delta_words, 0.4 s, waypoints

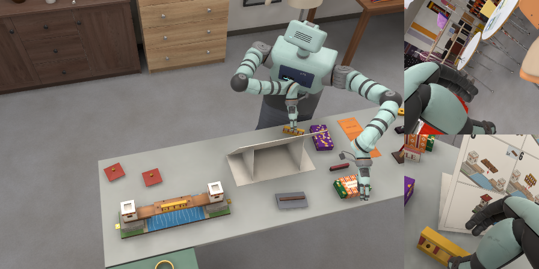R 504 1369 1181, 30 95 -9, -28 0 -96, 42, tips 13 12 104, 17 66 105, 3 66 105. L 661 1235 692, 14 93 -35, 14 33 94, 41, tips 13 -13 105, 18 -66 105, 3 -66 105. Base. Camera 1445, 0 78 63, 100 0 0

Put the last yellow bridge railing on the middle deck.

R right 1 down 24 close 30t500514500i500486500m500484500 L right 0 tipaway 0 close 1t500500500i501500500m501501500 B500500500
